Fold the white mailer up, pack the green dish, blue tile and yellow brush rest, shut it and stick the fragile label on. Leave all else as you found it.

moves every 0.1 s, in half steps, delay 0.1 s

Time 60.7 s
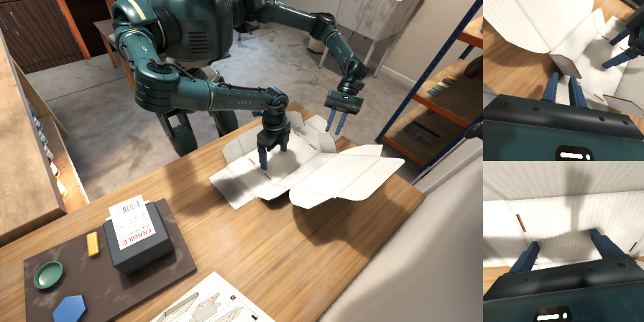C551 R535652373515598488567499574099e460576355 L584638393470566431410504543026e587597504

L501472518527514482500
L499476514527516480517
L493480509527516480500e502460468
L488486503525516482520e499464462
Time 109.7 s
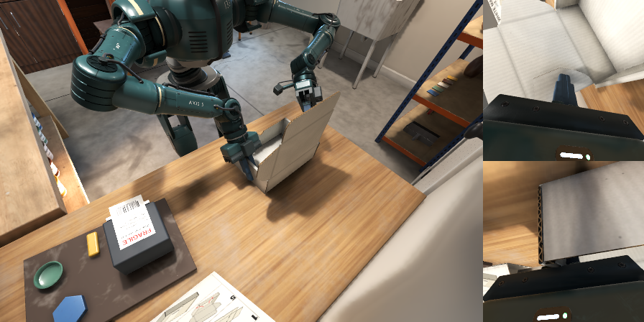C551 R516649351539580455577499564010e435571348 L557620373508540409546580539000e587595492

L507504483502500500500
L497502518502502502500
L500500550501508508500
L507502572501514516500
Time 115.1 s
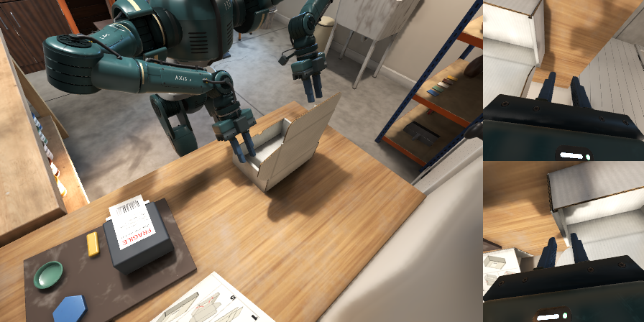C551 R511633356541579454576499565029e428562350 L568618408536583457576500565030e580548496

R509500507 L509500507 B500494500
R511500511 L511500511 B500492500
R513500515 L515500515 B500490500
R517500519 L517500519 B500488500
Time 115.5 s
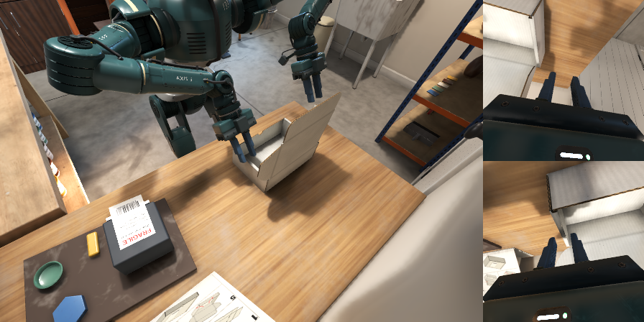C551 R511633357540579454576499565029e429562348 L567618408536583457576500565030e579548496

R519500519 L519502519 B501486500
R519500519e535494507 L519502519 B501485500
R519502519e537492509 L519500519 B501486500
R520500521 L519500519 B500487500
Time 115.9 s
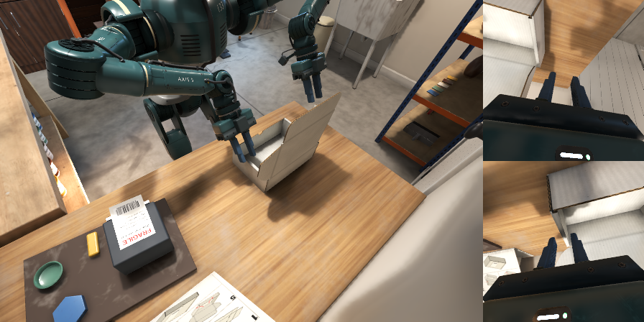C551 R511633357540579454576500565029e431561345 L568618408536583457576500565030e576550498

R519500519 L517500519 B500488500
R515500515 L515500515 B500489500
R511500513 L513500511 B501491500
R509500509 L509500507 B500494500
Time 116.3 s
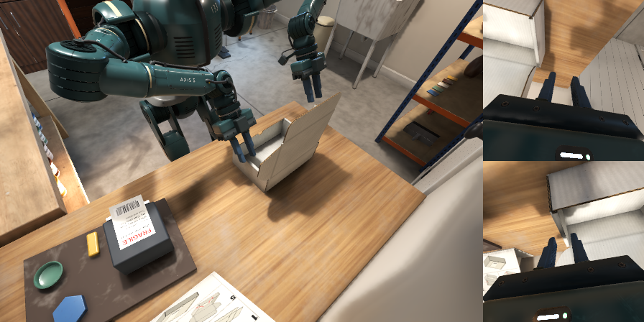C551 R511633357540579453576500565029e433561342 L567618409537583457576500565030e572552500

R506500506 L504500506 B500497500
hold
R500500500
hold
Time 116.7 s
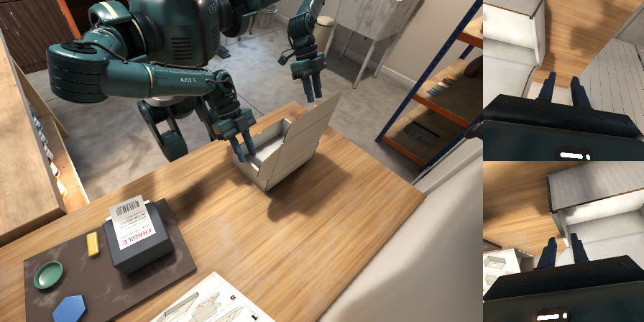C551 R511633357540579453576500565029e434561341 L567618409537583457576500565030e571553501

hold
R483494489502500502516
R466486477504500504540
R443478462504500506540
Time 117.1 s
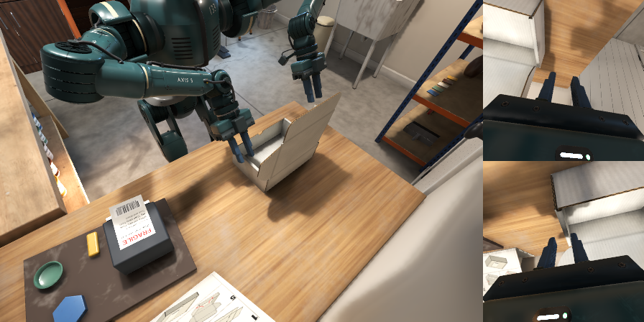C551 R509632355540580454576500565033e432561341 L568618409537583457576500565030e571553501

R426476451507500508540e397490494
R418480446509500507537e386496501
R416484444509502509500e384508507
R413490442509502509500e387518515
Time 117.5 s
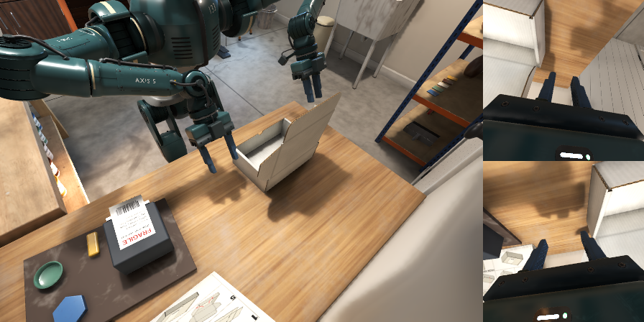C551 R492627345536584459576499565069e410559340 L567618409536583457576500565030e571553501

R413492442509502509500
R411494443509502509500
R411496443509500509500
R411496443509500509500
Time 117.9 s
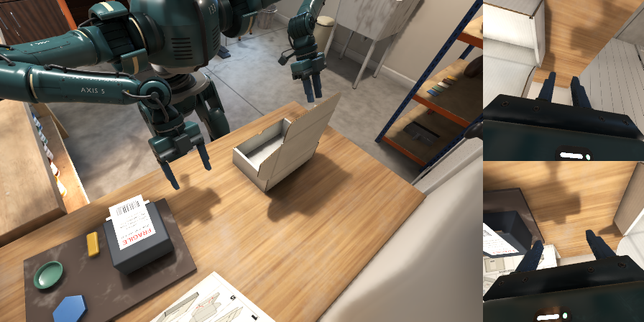C551 R473626332530589465576499565083e386565344 L567618409537583457576500565030e571553501

R414498444509502509500
R414500444509502511500
R412502445509502511500
R412500445509502509500
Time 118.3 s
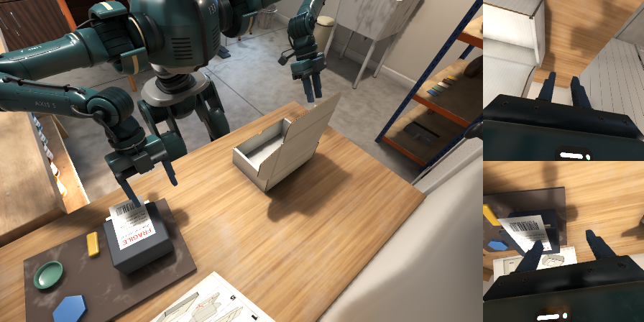C551 R454625320524593472576499565083e369575352 L567618409537583457576500565030e571553501

R414500444511500509500
R414500444511500509500
R414502444509502509500
R412502445509502509500
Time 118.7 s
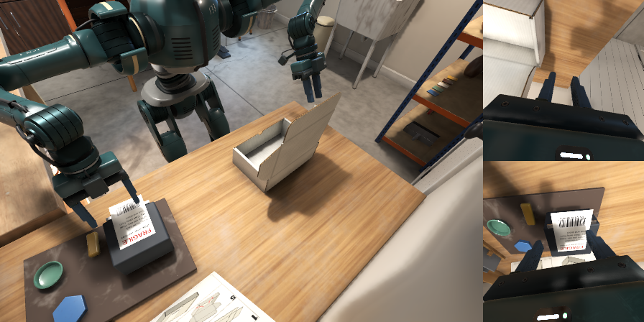C551 R434625308519596479577499564083e362581358 L567618409537583457576500565030e571553501

R412502447509500509500
R416504446507500510500
R416510444507500508500
R420522446504500506500
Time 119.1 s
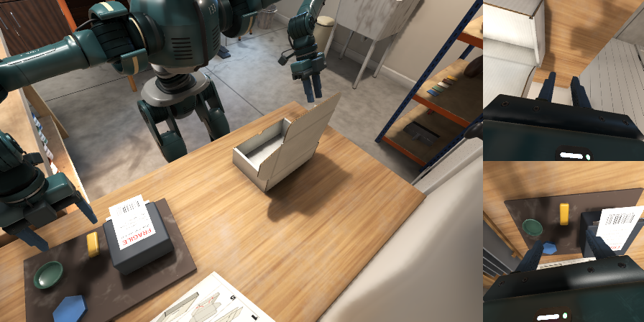C551 R415626295513598486577499564083e360583359 L567618409537583457576500565030e571553501

R424530450
R441528460
R462520473
R481510485
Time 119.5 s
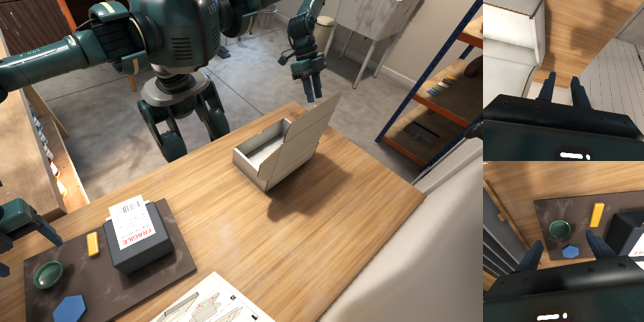C551 R400632286512598487577499564083e360583359 L567618409537583457576500565030e571553501

hold
hold
hold
hold
hold
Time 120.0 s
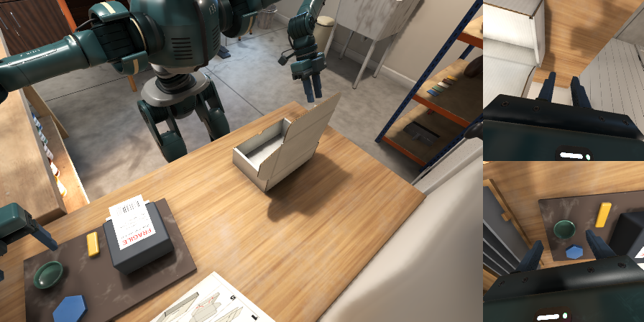C551 R399633284511598486577500564083e360583359 L567618409537583458576500565030e571553501

R502500500
hold
R502500500
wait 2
R504514498500500500497
R506528496500500500495
R508542493
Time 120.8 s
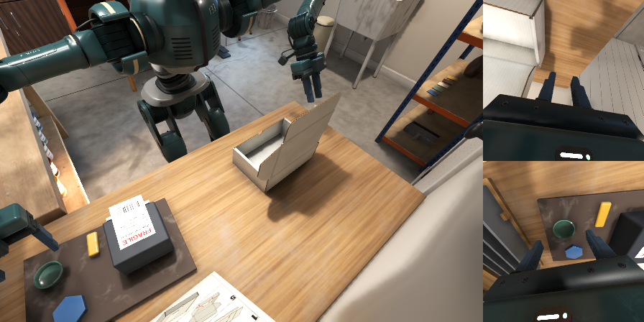C551 R399634284511598486577500564083e361583359 L567618409537583457576500565030e571553501

R510550493
R510548493
R508542495
R504536496
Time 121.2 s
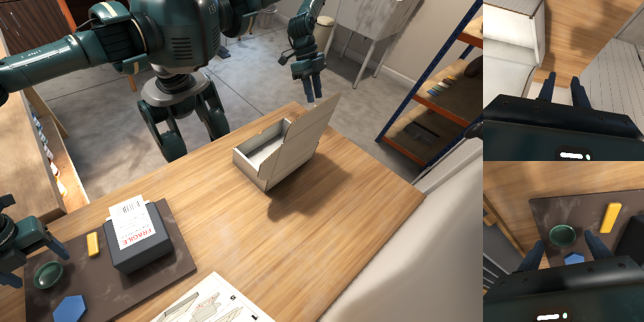C551 R401644283511598487577500564078e363582357 L567618409537583458576500565030e571553501

R504528496
R504516498
hold
hold
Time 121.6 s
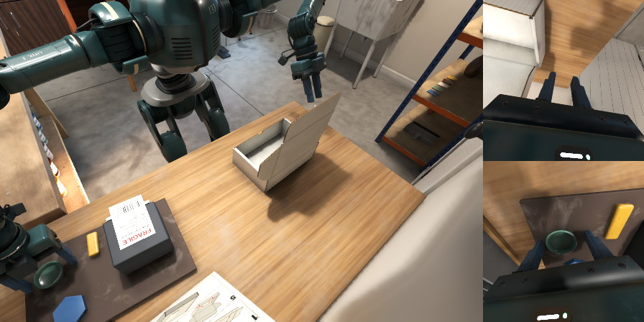C551 R402650282511598486577500564078e364582355 L567618409537583458576500565030e571553501

hold
hold
R498500500
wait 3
R500500500500500500464
hold
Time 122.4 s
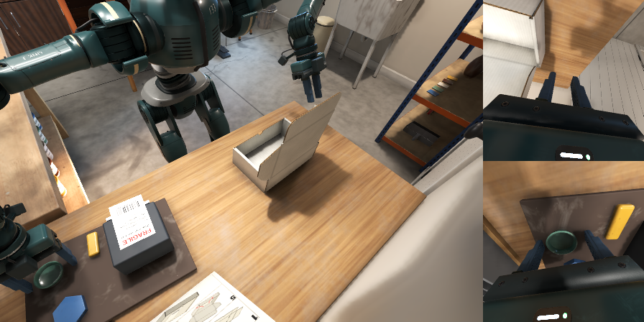C551 R402650282511598486577500564078e364582355 L567618409537583458576500565030e571553501

hold
hold
hold
hold
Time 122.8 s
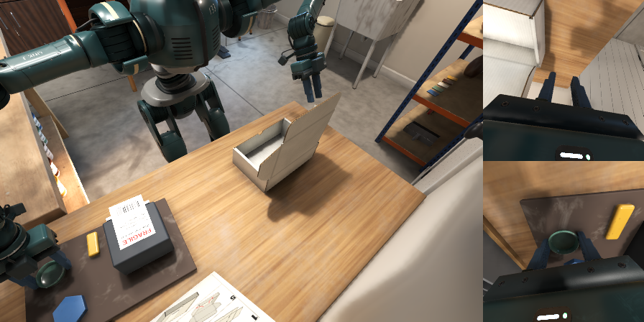C551 R402650282511598486577500564053e364582355 L567618409537583458576500565030e571553501

R500488500
R500470500
R511450507
R529434518
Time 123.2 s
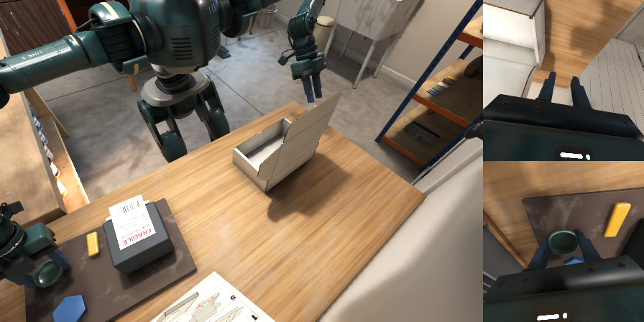C551 R402647282511598486577500564053e364582356 L567618408537583458576500565030e571553501

R548430530
R565438539
R576452546
R582462550
